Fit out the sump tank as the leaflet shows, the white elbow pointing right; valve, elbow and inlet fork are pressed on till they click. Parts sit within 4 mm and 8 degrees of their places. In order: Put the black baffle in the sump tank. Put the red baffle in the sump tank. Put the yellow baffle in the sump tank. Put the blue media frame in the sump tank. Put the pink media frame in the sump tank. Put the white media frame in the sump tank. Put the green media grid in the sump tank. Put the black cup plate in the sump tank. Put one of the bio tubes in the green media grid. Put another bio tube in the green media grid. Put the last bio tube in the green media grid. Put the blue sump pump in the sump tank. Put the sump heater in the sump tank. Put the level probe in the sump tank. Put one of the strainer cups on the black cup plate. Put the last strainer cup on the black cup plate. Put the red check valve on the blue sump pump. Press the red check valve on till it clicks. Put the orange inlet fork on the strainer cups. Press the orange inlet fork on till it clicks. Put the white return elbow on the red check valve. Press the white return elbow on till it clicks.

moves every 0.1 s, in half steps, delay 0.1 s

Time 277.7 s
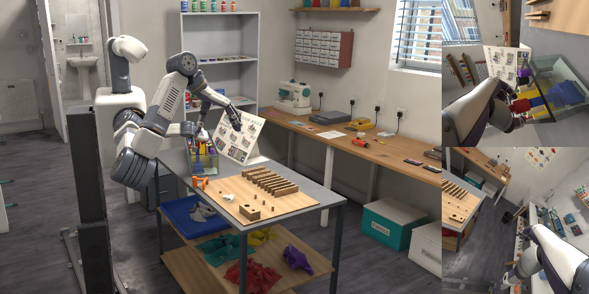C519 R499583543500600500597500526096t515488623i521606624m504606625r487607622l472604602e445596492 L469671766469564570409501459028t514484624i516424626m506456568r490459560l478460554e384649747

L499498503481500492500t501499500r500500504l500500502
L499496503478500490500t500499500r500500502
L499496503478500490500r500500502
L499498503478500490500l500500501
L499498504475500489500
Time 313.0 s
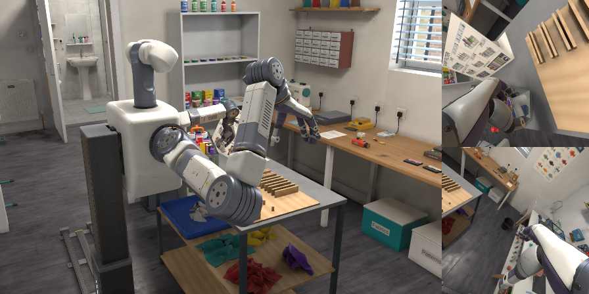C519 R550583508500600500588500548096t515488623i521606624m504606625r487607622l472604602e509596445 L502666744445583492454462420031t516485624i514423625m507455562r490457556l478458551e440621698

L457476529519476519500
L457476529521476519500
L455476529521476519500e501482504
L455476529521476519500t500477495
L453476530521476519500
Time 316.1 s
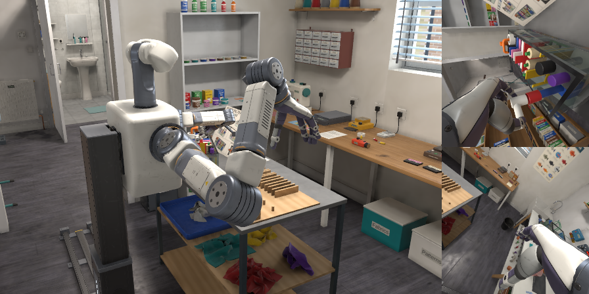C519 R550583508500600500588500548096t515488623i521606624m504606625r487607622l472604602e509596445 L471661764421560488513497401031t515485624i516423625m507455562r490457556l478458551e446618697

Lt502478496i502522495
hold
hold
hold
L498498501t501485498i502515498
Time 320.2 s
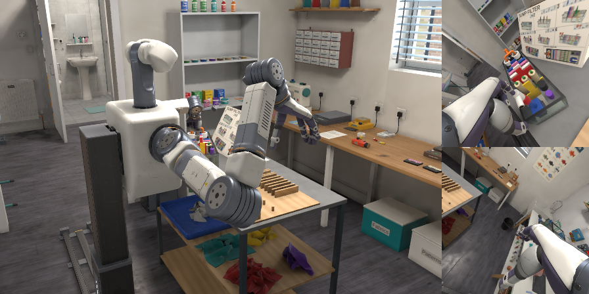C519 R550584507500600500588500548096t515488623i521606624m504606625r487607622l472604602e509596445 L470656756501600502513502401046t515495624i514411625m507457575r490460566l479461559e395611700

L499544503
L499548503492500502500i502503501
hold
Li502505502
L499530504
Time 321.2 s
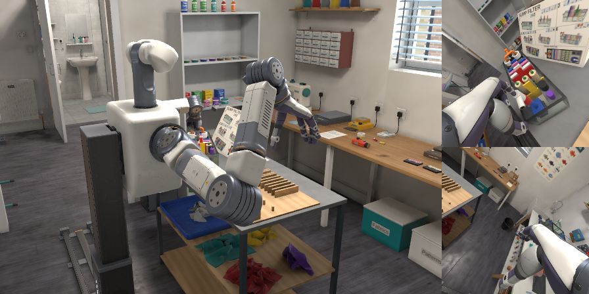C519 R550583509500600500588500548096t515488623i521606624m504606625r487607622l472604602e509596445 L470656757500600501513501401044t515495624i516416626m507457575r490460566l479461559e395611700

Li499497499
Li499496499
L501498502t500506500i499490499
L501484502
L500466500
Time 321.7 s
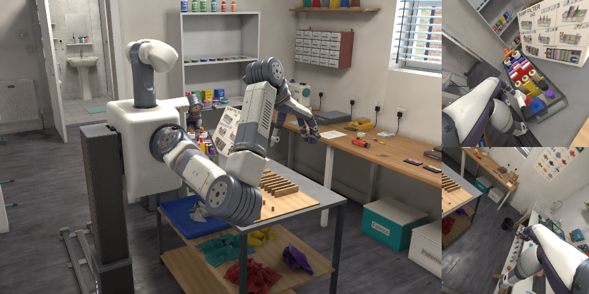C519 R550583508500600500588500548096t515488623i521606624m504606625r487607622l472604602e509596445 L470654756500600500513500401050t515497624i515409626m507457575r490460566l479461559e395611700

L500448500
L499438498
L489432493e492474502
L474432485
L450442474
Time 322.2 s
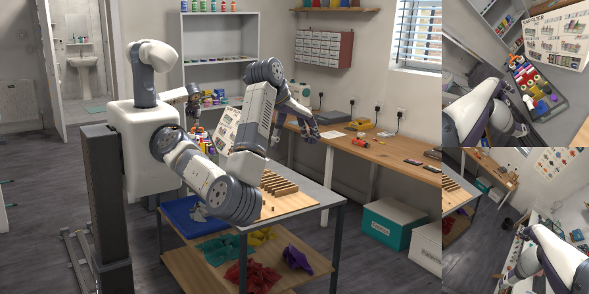C519 R550584508500600500588500548096t515488623i521606624m504606625r487607622l472604602e509596445 L468639755500600500513500401054t515500624i515406625m507457575r490460566l479461559e395607701

L432456463
L427466460
L432472463
L449480472
L467486483
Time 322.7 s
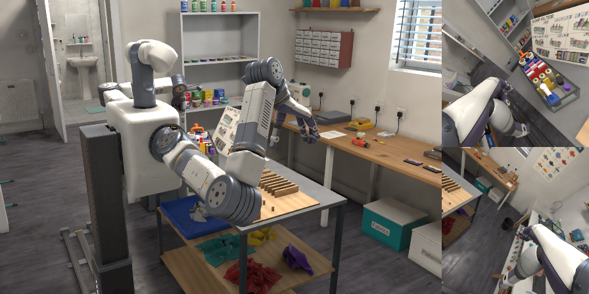C519 R550583508500600500588500548096t515488623i521606624m504606625r487607622l472604602e509596445 L451628746500600501513501401054t515500624i515406625m507457575r490460566l479461559e377588694

L485494492
hold
hold
hold
hold
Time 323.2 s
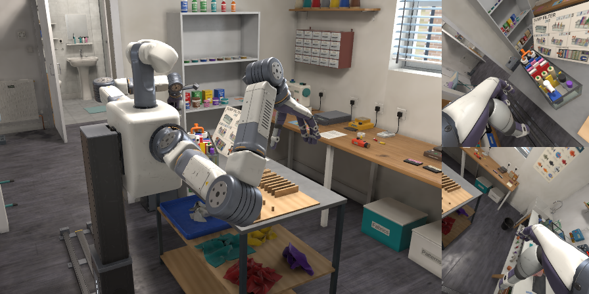C519 R550583508500600500588500548096t515488623i521606624m504606625r487607622l472604602e509596445 L448627744500600500513500401054t515500624i515406625m507457575r490460566l479461559e372581690

hold
hold
hold
hold
hold
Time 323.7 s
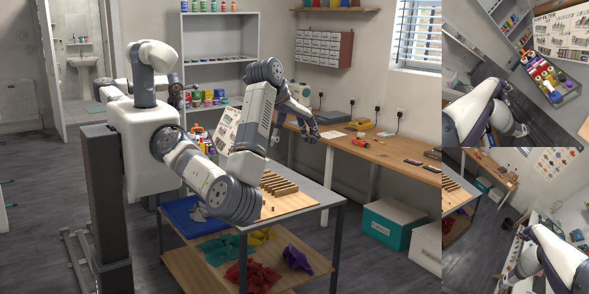C519 R550583508500600500588500548096t515488623i521606624m504606625r487607622l472604602e509596445 L448627744500600500513500401054t515500624i515406625m507457575r490460566l479461559e372582691

hold
hold
hold
hold
hold
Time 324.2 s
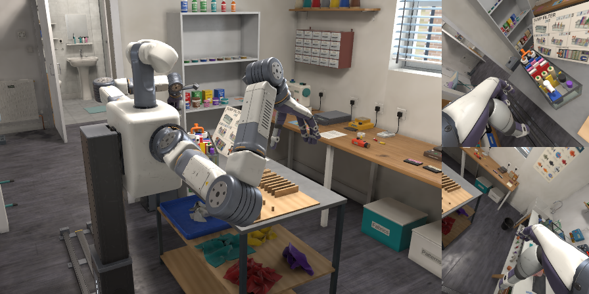C519 R550583508500600500588500548096t515488623i521606624m504606625r487607622l472604602e509596445 L448627744500600500513500401054t515500624i515406625m507457575r490460566l479461559e372582691

done
